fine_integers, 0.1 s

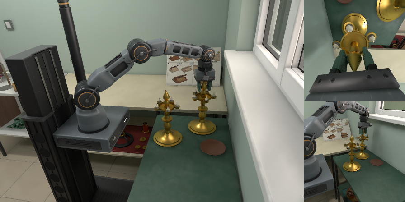R 587 280 259, 0 0 -100, -97 -24 0, 42. Base. Camera 579 -804 757, -22 85 -47, 97 22 -6
58720,27984,25914,24764,-19322,4,4215,0,0,0

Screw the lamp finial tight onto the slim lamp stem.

58719,27987,25927,27073,-15924,6,2515,0,-1,0
